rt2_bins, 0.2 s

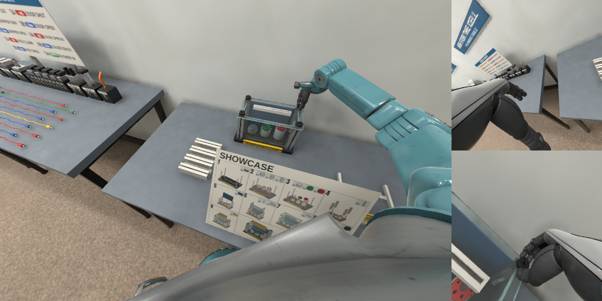R 575 -562 962, -1 0 -100, 81 -58 0, 20, tips 14 30 124, 24 65 125, 6 65 125. L 423 377 1213, 0 0 -100, -100 0 0, 96, tips 15 12 123, 21 -106 124, 4 -106 125. Base. Head -20 52. Camera 127 -25 1389, 58 -21 -79, -34 -94 0

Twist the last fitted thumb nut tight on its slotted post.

0 128 128 128 128 128 54 242 129 129 127 128 127 128 128 128 128 128 128 128 128 128 128 0 128 128 128 128 128 128 128 128 128 128 128 128 128 128
